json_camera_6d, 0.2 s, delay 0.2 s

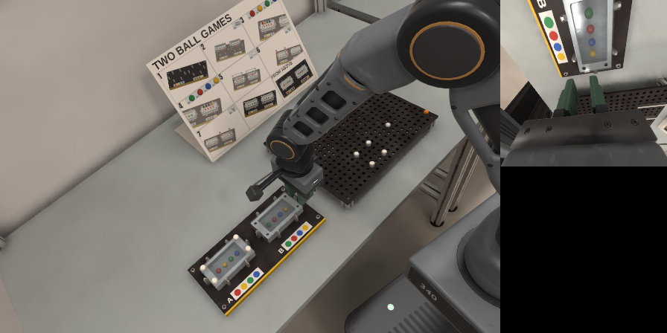R 109 56 828, 19 59 79, -66 -52 54, 22. Base. Camera 751, -19 -59 -78
{"arm": {"position": [0.109, 0.056, 0.828], "rotation": [-0.726, 0.622, -0.294, -0.662, -0.516, 0.544], "gripper": 0.022}, "base": [0.000, 0.000, 0.000]}

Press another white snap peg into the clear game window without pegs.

{"arm": {"position": [0.184, -0.006, 0.856], "rotation": [-0.731, 0.621, -0.284, -0.654, -0.517, 0.551], "gripper": 0.022}, "base": [0.000, 0.000, 0.001]}
